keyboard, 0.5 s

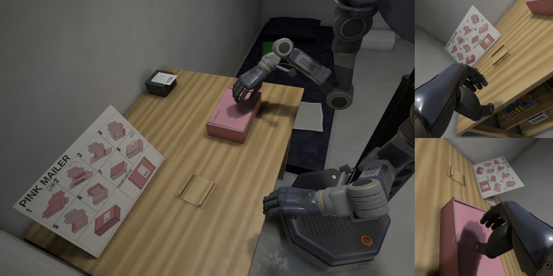R 59 706 786, -34 94 -4, -76 -30 -58, 40, tips 15 20 124, 21 74 125, 4 74 126, -12 75 122, -27 77 109. L 110 707 309, -34 94 -4, 86 30 -41, 40, tips 15 -20 124, 21 -74 125, 4 -75 125, -12 -75 121, -27 -77 109. Base. Camera 1613, -10 76 65, 99 14 0

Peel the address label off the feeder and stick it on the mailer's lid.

R> a53 r3 w45 k4 e9 j4 x10 thumb 0 5 0 index 0 -5 0 middle 0 -6 0 ring 0 -6 0 little 0 -4 0
